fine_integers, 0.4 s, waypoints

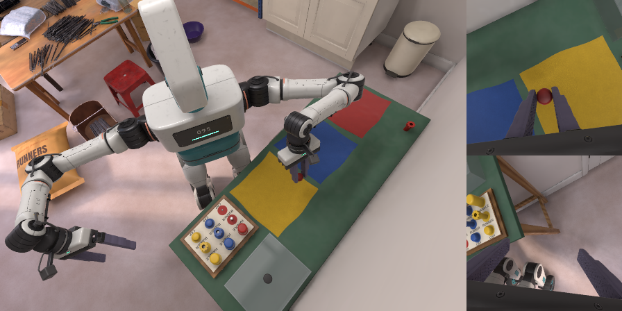R 410 -396 910, 19 35 -92, -6 -93 -37, 128. L 374 269 886, 24 6 -97, 19 -98 -1, 29. Base. Camera 624 16 1702, -45 6 -89, 32 94 -10
40967,-39609,90995,-27574,1397,-2546,12800,37413,26917,88553,-30690,-2931,-3888,2906,0,0,0

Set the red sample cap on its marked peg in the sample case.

40978,-39612,90987,-27562,1393,-2549,12800,37332,11087,88539,-31212,745,-3930,2316,-14,-5,-1
